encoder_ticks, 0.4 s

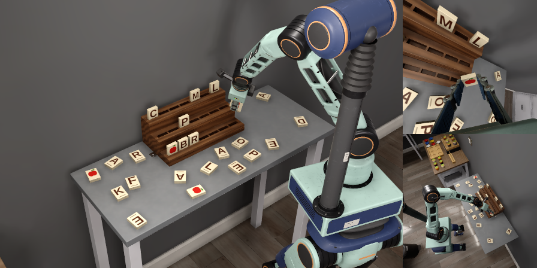R joints -69 30 -45 121 -23 14 1, 531 163 136, 55 -17 -82, 64 -55 54, 39. Torso joints 383. Base. Camera -923 831 1245, 74 -27 -62, -34 -94 0
1267,2385,1541,3422,1785,2210,2054,39,383,0,0,2048

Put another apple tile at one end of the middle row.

1441,2326,1654,3493,1896,1938,2199,30,383,0,0,2048
